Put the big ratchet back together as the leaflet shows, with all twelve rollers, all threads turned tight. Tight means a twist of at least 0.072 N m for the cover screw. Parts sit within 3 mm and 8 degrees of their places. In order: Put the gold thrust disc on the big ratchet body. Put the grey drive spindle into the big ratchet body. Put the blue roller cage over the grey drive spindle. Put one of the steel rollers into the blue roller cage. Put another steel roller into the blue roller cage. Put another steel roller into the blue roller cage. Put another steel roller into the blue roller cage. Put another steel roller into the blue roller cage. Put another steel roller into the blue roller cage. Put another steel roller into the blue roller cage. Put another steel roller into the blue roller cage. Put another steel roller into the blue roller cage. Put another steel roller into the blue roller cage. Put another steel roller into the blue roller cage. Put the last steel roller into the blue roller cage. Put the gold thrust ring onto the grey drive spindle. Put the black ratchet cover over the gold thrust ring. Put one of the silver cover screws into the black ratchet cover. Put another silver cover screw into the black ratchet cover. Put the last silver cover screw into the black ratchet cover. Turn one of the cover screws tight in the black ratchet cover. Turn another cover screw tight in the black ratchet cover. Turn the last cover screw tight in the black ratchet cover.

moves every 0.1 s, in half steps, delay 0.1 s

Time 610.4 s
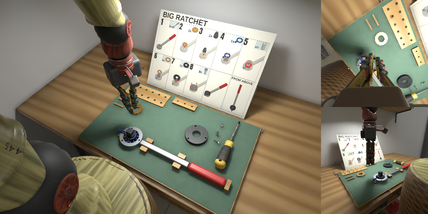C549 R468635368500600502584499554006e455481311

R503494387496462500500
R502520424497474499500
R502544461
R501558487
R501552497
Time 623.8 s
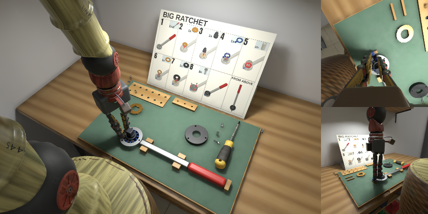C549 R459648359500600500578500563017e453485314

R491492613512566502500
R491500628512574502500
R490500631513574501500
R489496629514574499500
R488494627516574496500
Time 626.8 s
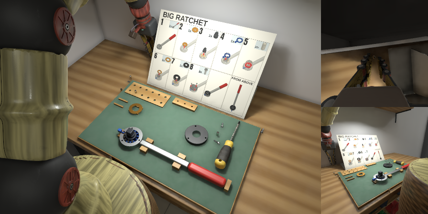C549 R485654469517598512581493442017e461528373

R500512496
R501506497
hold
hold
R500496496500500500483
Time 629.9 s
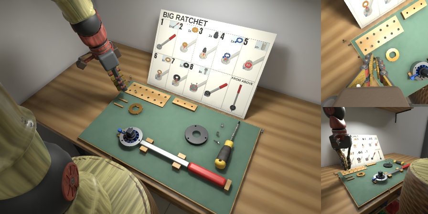C549 R456643400519598506544497410006e446493330

R513498364501566502500
R512498368502566499500
R511500377502562499500
R510508406500548500500
R505518438500530500500
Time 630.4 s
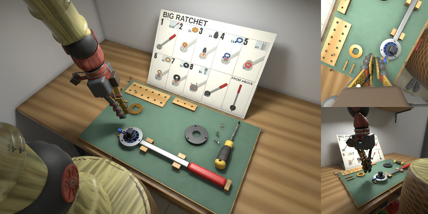C549 R459643367519598498490500401006e447488310

R503516471497514499500
hold
R501498497500502500500
hold
hold
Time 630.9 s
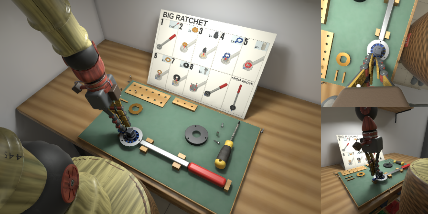C549 R460646360519598495476500403006e447489309

hold
hold
R502500499
R502502499
R502504499
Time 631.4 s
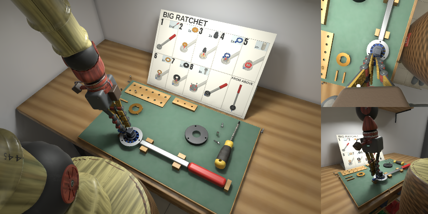C549 R460646359519598495476500403006e447489309

R501506497
R502506495
R502504495
R502504495
R501504497
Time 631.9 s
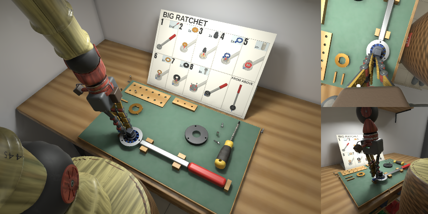C549 R460648359519598495476500403006e447490310

R501506497
R501506497
hold
hold
R499502498
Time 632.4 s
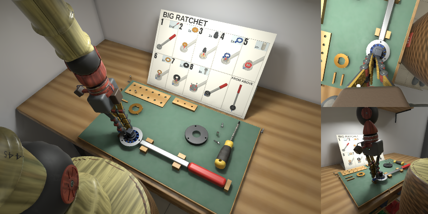C549 R460649359519598496476500403006e447491311

hold
hold
R500502496
hold
R500498496
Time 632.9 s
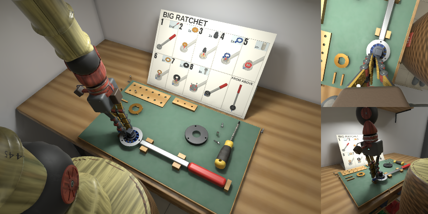C549 R460649359519598495476500403006e447491311

R500488496
R500484496
hold
R501494497
hold
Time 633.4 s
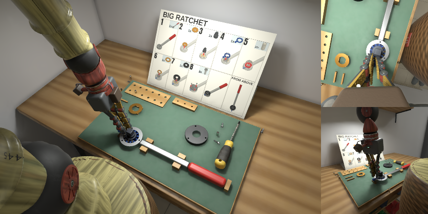C549 R460648359519598495476500403006e447490309

hold
hold
hold
R500496500
hold
R502498499
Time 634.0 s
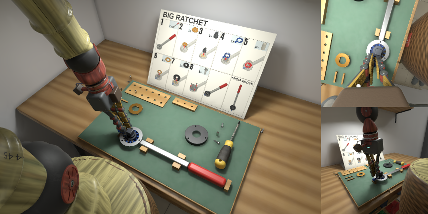C549 R460648359519598495476500403006e447490310

R503502497
R503504497
R501506497
R501506497
R501506497
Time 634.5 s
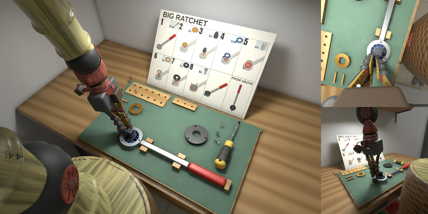C549 R460649360519598495476500403006e447490311

hold
hold
hold
R499492498
R499484498
R499484498
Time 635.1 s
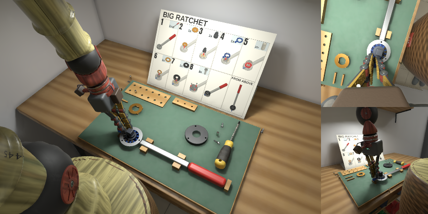C549 R460649360519598495476500403006e447491311

hold
hold
hold
hold
R498496494
R497498493
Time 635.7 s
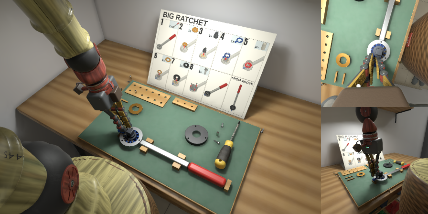C549 R460648360519598495476500403006e447490310

R499500492
R502502493
R502504495
R501504497
R501506497
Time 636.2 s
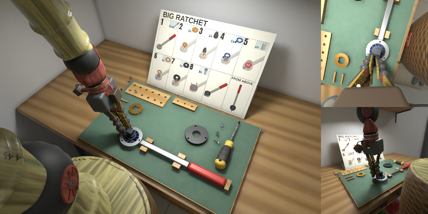C549 R460648359519598496476500403006e447490310

R499506498
hold
hold
hold
hold
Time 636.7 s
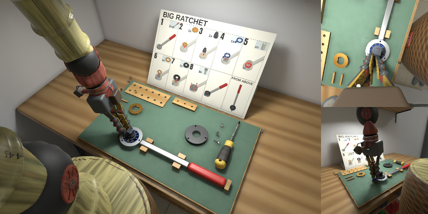C549 R460650359519598495476500403006e447491311

R502500499500514500500
R502498499500528500500
R502498499500524500500
hold
hold
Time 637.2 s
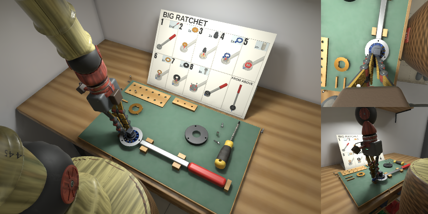C549 R460650359518598493463500407006e448491312

R499498498500500500510
R499498498500500500508
hold
R501498497
hold
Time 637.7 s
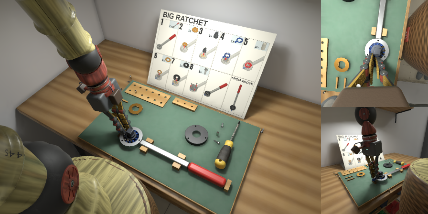C549 R460650359518598493463500407007e447491312

hold
hold
hold
R500484506
R501470519501492502503
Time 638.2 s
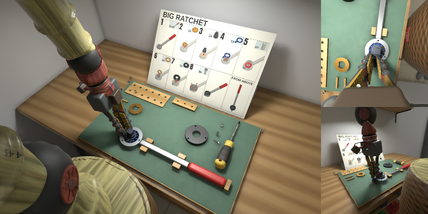C549 R460650359518598493463500407014e447491312

R501474556501468504500
R499488589500444506500
R498500615501430508500
R499502623502426510500
R499502621500426511500
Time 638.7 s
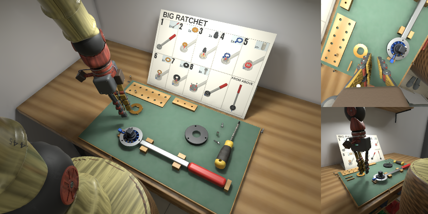C549 R459647379515599499501499400017e448491319

R499500621499426509500
R499500621499428509500
R499502621499428509500
R499502621497426508500
R499502621497426508500
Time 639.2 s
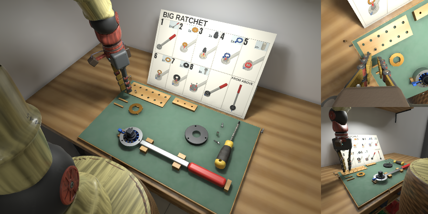C549 R458648410505600503560499420017e451498338

R498500619496428506500
R499502610496432506500
R498510581497448503500
R500520548499468503500
R500514517
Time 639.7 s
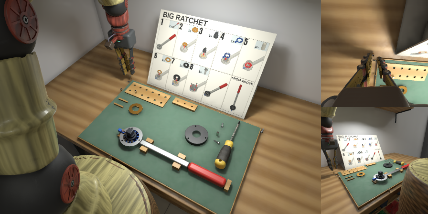C549 R458650437500600499593499463017e453510357

R501502504
hold
hold
hold
hold
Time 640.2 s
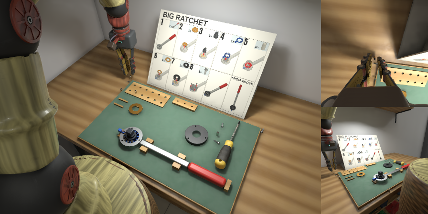C549 R458652438500600500594500466017e453513359

R500502500502498499500
R501506502
R501510502
R502512499
R501514497
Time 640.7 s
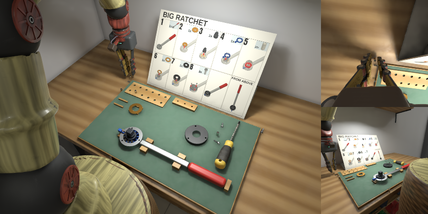C549 R458654439500600500594500466017e453514360

R501514497
hold
hold
hold
R500496496501500502483
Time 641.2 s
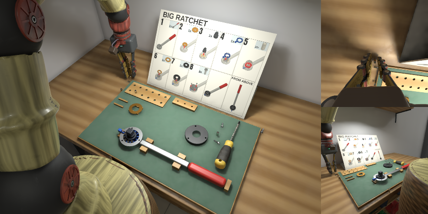C549 R458656439500600500594500466017e453516362

hold
hold
hold
hold
hold
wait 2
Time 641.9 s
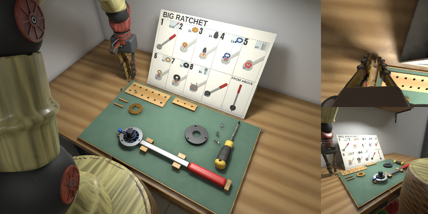C549 R458656439500600500594500466016e453515361

hold
hold
hold
hold
hold
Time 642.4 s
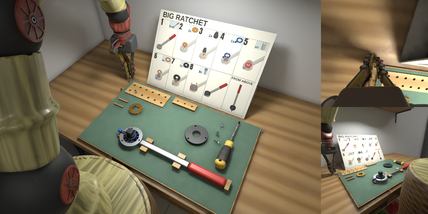C549 R458656439500600500594500466007e453515361

hold
hold
hold
R490470497
R478444494
R456422476
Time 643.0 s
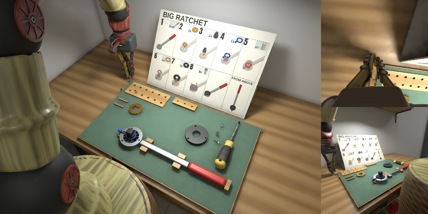C549 R457654439500600501594501466006e453515361

R443428449
R465452413
R498480380
R527498362
R536496363
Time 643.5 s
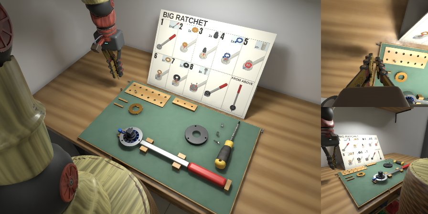C549 R450642420500600501594501466006e449501346

R538496362
R536496363
R533496362
R534496364
R535498366
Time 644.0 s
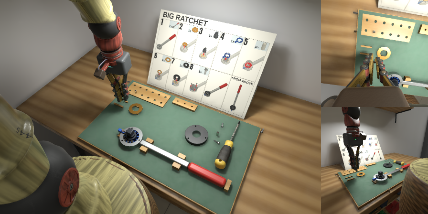C549 R459642386499600502594501466006e452490325

R534500375
R527510401
R517518435
R510514470
R503506490497500499500
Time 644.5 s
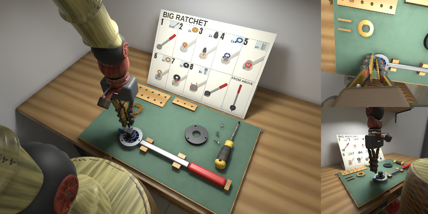C549 R465645362499600501594501466006e454486310

hold
hold
hold
R502498495
R502502495
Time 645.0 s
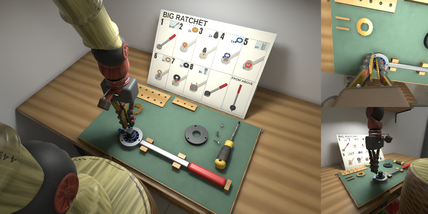C549 R465645362500600500594500466006e454486311

R501506497
R501508497
R500506496
R502504493
R502502493
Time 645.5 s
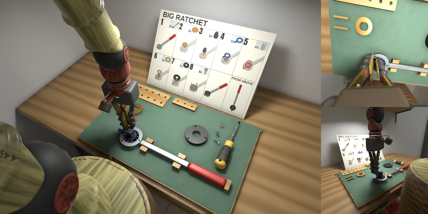C549 R465647362500600500594500466006e455487312

R502504493
R500508496
R500508496
hold
R501500497
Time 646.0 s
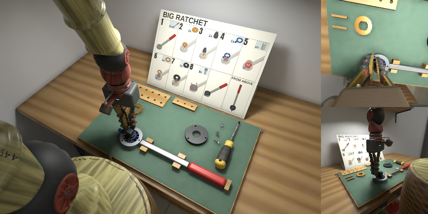C549 R466649362500600500594500466006e455488313

hold
hold
hold
R501498497500500500511
hold
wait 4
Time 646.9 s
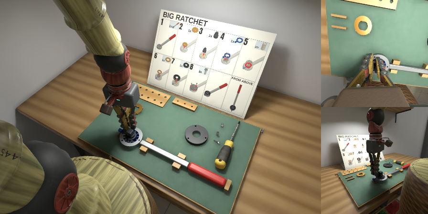C549 R466650362500600500594500466010e455488314

hold
hold
R499488503
R496474512500502500500
R488470541500504500500
R478484580500508500500
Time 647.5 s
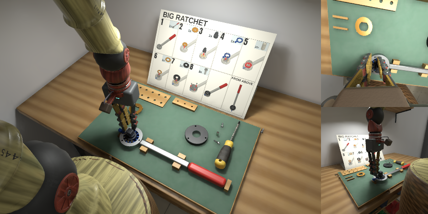C549 R465648363500600500594500466017e455487313

R471498611500512500500
R467506623500514500500
R466504625501512502500
R467504623503512501500
R466502621503512501500
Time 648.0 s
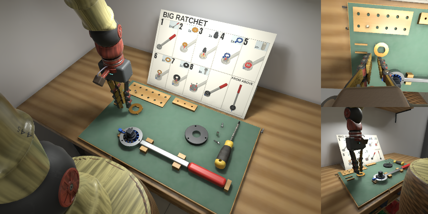C549 R458647389500600499590499457017e452492329

R468502620503514501500
R472508604503510501500
R481518572503508501500
R489520537
R496508512
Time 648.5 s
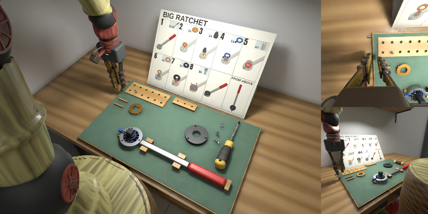C549 R450650416500600498586499449017e449502346

hold
R503496497
R503498497
hold
hold
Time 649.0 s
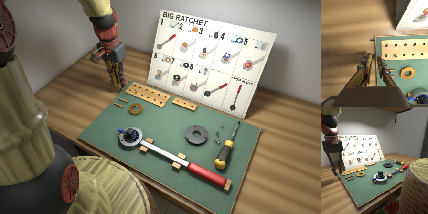C549 R450651418500600500586500448017e449504348

R502502499502500499500
R503506501
R503510501
R503512501
R501514497
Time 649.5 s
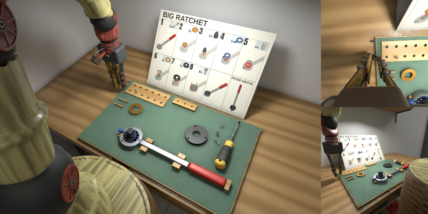C549 R450653418500600500586500448017e449505349

R501514497
hold
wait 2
R501498497500500500483
hold
hold
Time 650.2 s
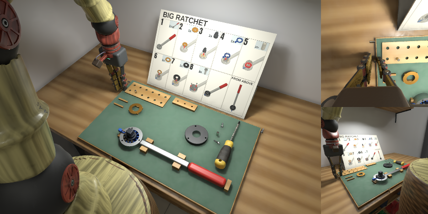C549 R450656419500600500586500448017e449507351

hold
hold
hold
hold
hold
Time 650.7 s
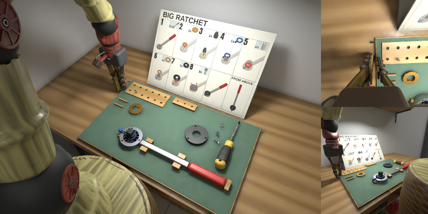C549 R450656419500600500586500448007e449507351

hold
hold
hold
hold
R501472497
R502446493
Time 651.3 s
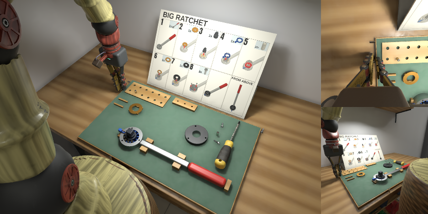C549 R450656419500600500586500448006e449507351

R508424471500506500500
R518428441500510500500
R529452411500516500500
R537478388498518501500
R540496379497520499500
